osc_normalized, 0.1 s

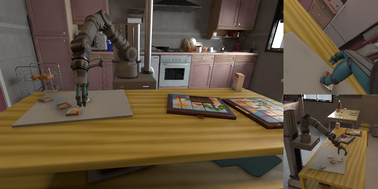R 572 -180 880, 2 0 -100, 100 5 2, 51, tips 12 8 104, 18 70 105, 3 71 105. Base. Camera 1123 -36 1095, -93 12 -33, 12 99 2

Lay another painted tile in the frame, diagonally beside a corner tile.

[0.004, -0.054, -0.023, 0.000, -0.001, 0.008, -0.26, 0.000, 0.000, 0.000, 0.000, 0.000, 0.000, 0.000, 0.000, 0.000, 0.000, 0.000, 0.000]
